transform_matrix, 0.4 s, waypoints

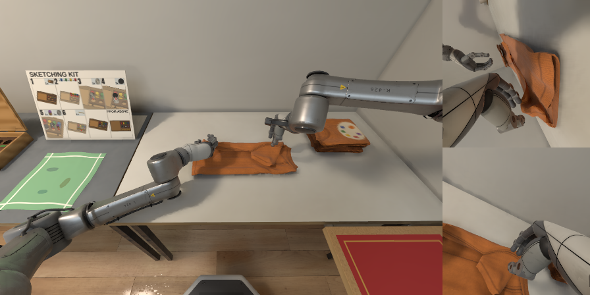R 601 -196 117, 7 10 -99, 98 -18 5, 22, tips 15 32 134, 25 70 135, 7 70 135, -11 70 132. L 642 71 62, 95 0 -32, 0 100 0, 25, tips 15 -30 134, 25 -71 135, 6 -71 136, -11 -71 131. Base. Head 0 46. Camera 135 0 559, 69 0 -72, 0 -100 0
right matrix: 0.169 0.983 0.068 0.601 0.980 -0.175 0.096 -0.196 0.107 0.050 -0.993 0.117; gripper: 0.022; thumb: 0.015 0.032 0.134; index: 0.025 0.070 0.135; middle: 0.007 0.070 0.135; ring: -0.011 0.070 0.132
left matrix: -0.317 0.002 0.949 0.642 0.001 1.000 -0.001 0.071 -0.949 0.000 -0.317 0.062; gripper: 0.025; thumb: 0.015 -0.030 0.134; index: 0.025 -0.071 0.135; middle: 0.006 -0.071 0.136; ring: -0.011 -0.071 0.131
base: 0.000 0.000 0.000
head: 0.001 0.805

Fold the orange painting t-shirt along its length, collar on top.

right gripper: 0.023; thumb: 0.015 0.031 0.134; middle: 0.006 0.069 0.136; ring: -0.011 0.069 0.132
left matrix: -0.696 -0.003 0.718 0.617 -0.001 1.000 0.003 0.072 -0.718 0.001 -0.696 0.090; thumb: 0.016 -0.030 0.134; index: 0.025 -0.071 0.136; middle: 0.006 -0.072 0.135; ring: -0.011 -0.072 0.131
